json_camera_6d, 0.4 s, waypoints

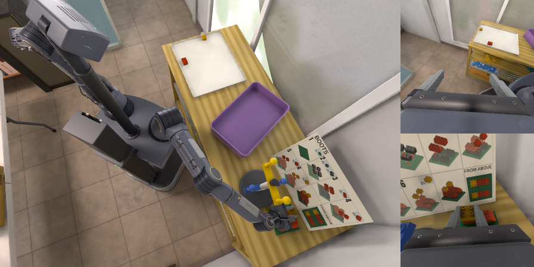R 453 383 1001, 82 2 57, 22 91 -34, 30. L -641 -466 1057, 60 -24 77, 63 73 -26, 110. Base. Camera 1156, 2 -35 -94
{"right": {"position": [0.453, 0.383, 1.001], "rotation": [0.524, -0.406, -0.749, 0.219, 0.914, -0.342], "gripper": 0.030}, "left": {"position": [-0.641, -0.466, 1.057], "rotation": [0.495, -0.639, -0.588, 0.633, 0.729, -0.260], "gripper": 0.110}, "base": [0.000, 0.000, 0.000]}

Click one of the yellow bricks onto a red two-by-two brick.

{"right": {"position": [0.461, 0.383, 1.005], "rotation": [0.523, -0.405, -0.750, 0.218, 0.914, -0.342], "gripper": 0.001}, "left": {"position": [-0.641, -0.466, 1.057], "rotation": [0.495, -0.639, -0.588, 0.633, 0.729, -0.260], "gripper": 0.110}, "base": [0.000, 0.000, 0.000]}
